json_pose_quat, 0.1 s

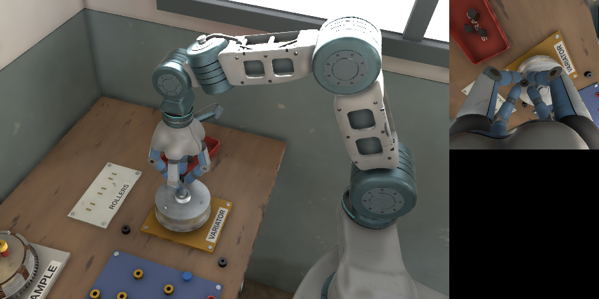R 503 -48 92, 0 0 -100, -40 92 0, 23, tips 0 -21 157, 21 0 157, 0 21 157, -21 0 158. Camera 130 449 764, 34 -64 -69, -86 -52 5
{"arm": {"position": [0.503, -0.048, 0.092], "rotation": [0.002, -0.204, 0.979, 0.000], "gripper": 0.023, "thumb": [0.000, -0.021, 0.157], "index": [0.021, 0.000, 0.157], "middle": [0.000, 0.021, 0.157], "ring": [-0.021, 0.000, 0.158]}}

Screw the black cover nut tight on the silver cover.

{"arm": {"position": [0.503, -0.048, 0.090], "rotation": [0.002, -0.415, 0.910, 0.001]}}
